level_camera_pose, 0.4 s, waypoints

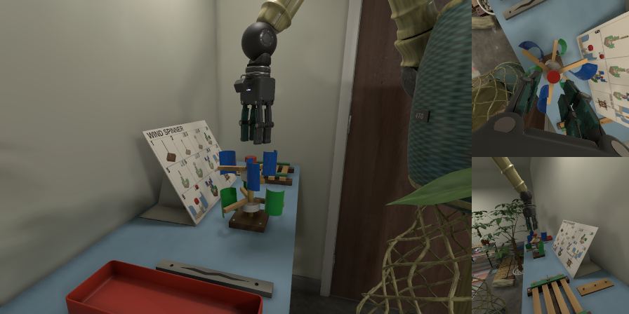R 53 89 614, -2 100 0, -57 -1 82, 43. Base. Camera 344, 0 23 97, 100 0 0
R513522403498600500443499582043 B500500500

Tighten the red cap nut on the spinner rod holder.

R521506403498600500443499582043
